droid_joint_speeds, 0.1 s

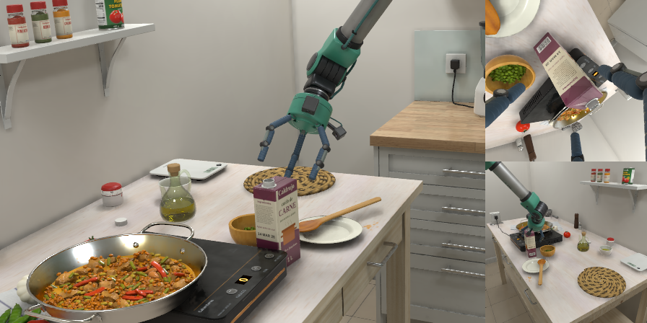R joints -38 1 44 96 57 55 -129, 369 527 194, -41 56 -72, -80 -59 0, 128. Torso joints 183. Camera -1115 1041 700, 92 -26 -28, -29 -96 -7

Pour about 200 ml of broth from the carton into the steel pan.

[-0.22, 0.15, 0.15, -0.09, 0.25, -0.22, -0.13, 0.00, 0.000]
